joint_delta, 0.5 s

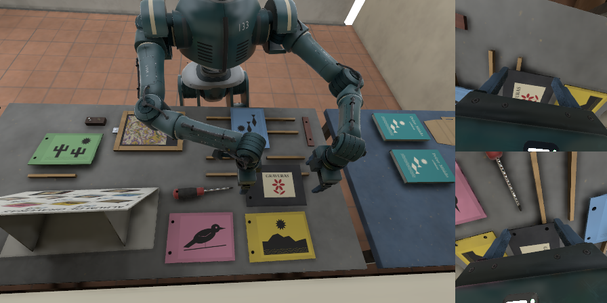R joints 78 6 -73 66 76 -100 -24, 519 5 924, -7 3 -100, -99 14 7, 90. L joints 76 35 -69 72 77 -102 -64, 553 244 927, -7 0 -100, 99 -14 -7, 90. Torso joints 375. Base. Camera 799 -143 1583, -50 15 -85, 18 98 7

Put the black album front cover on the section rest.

R462474491440493530467500 L466474485456487518488500 B500500500
